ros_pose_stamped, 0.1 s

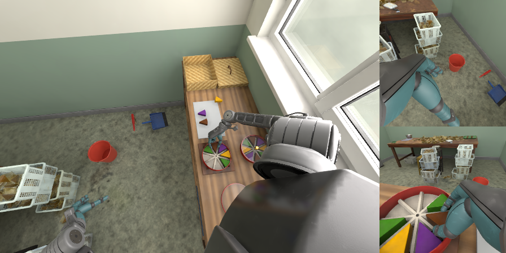R 188 -364 49, -37 46 -81, 78 62 0, 21, tips 16 21 125, 15 71 126, 7 44 66, -10 42 59. L 537 195 230, 9 -58 -81, -81 -52 29, 96, tips 15 12 123, 21 -106 124, 4 -106 125, -13 -107 122. Base. Camera 192 -52 910, 22 -37 -90, -86 -52 0
right_pose: {position: {x: 0.1877, y: -0.3643, z: 0.0494}, orientation: {x: -0.415, y: -0.856, z: -0.132, w: 0.278}}
right_gripper: {position: 0.0212}
right_thumb: {thumb_x: 0.0156, thumb_y: 0.0209, thumb_z: 0.1245}
right_index: {index_x: 0.0148, index_y: 0.0706, index_z: 0.1259}
right_middle: {middle_x: 0.0066, middle_y: 0.0437, middle_z: 0.0662}
right_ring: {ring_x: -0.0097, ring_y: 0.0417, ring_z: 0.0591}
left_pose: {position: {x: 0.5372, y: 0.1953, z: 0.2303}, orientation: {x: 0.853, y: -0.420, z: 0.178, w: 0.255}}
left_gripper: {position: 0.0960}
left_thumb: {thumb_x: 0.0150, thumb_y: 0.0120, thumb_z: 0.1231}
left_index: {index_x: 0.0211, index_y: -0.1056, index_z: 0.1242}
left_middle: {middle_x: 0.0040, middle_y: -0.1062, middle_z: 0.1253}
left_ring: {ring_x: -0.0126, ring_y: -0.1069, ring_z: 0.1215}
base: {forward: 0.0000, left: 0.0000, turn_left: 0.000}

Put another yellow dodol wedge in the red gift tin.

right_pose: {position: {x: 0.1868, y: -0.3648, z: 0.0624}, orientation: {x: -0.415, y: -0.856, z: -0.132, w: 0.278}}
right_gripper: {position: 0.0218}
right_thumb: {thumb_x: 0.0157, thumb_y: 0.0206, thumb_z: 0.1245}
right_index: {index_x: 0.0148, index_y: 0.0707, index_z: 0.1259}
right_ring: {ring_x: -0.0097, ring_y: 0.0417, ring_z: 0.0590}
left_pose: {position: {x: 0.5371, y: 0.1953, z: 0.2302}, orientation: {x: 0.853, y: -0.420, z: 0.178, w: 0.255}}
